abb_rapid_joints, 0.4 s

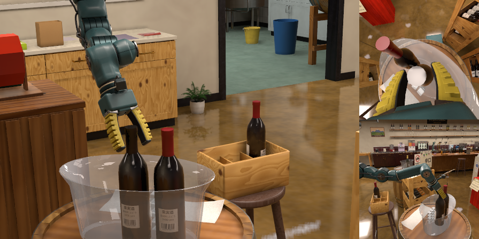R joints 10 29 37 40 12 -74 159, 632 -126 262, 55 10 -83, 19 -98 0, 58. Torso joints 557. Base. Camera 1910 -641 723, -86 43 -28, 46 89 -3
MoveAbsJ [10.1,28.6,36.6,40.0,12.0,-73.6,159.0], vmax, fine, tool0;
g_MoveTo 57.6;
Set_torso [556.6];
Set_base [0.0,0.0,0.0];

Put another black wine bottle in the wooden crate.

g_MoveTo 0.0;
